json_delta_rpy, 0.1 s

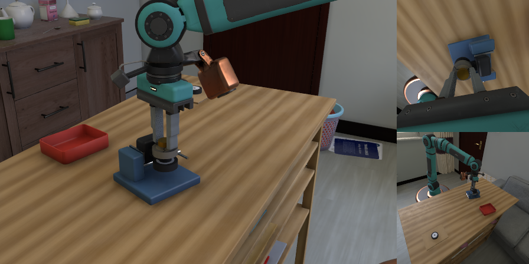R 693 117 889, 0 0 -100, 84 -54 0, 32. Camera 436 847 1246, 23 -88 -40, -97 -26 1

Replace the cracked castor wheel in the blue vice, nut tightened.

{"arm": {"rotation": {"roll": 0.0, "pitch": 0.0, "yaw": -0.3}}}
